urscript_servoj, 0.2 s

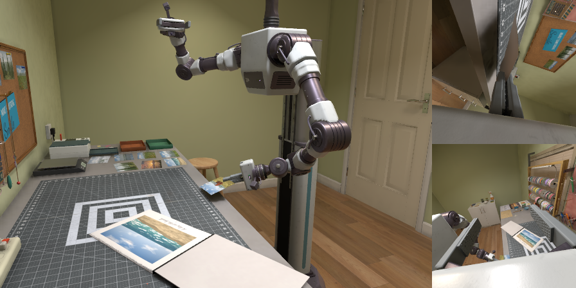R joints 68 51 -19 117 -53 34 -85, 439 -95 662, 7 100 -7, 100 -7 4, 104. L joints 1 44 -95 103 63 -1 -64, 313 124 47, 85 -43 -29, 26 -14 96, 1. Torso joints 801. Camera 718 1201 455, -32 -92 -22, -94 33 0
servoj([1.1935, 0.8984, -0.3279, 2.0436, -0.9337, 0.5928, -1.4780]) # right
rq_move(0) # right
servoj([0.0124, 0.7598, -1.6568, 1.8011, 1.1033, -0.0250, -1.1115]) # left
rq_move(251) # left
set_torso([0.801])

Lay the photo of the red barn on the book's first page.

servoj([0.0162, 0.7893, -1.6589, 1.8822, 1.0971, -0.0606, -1.1520]) # left
rq_move(255) # left
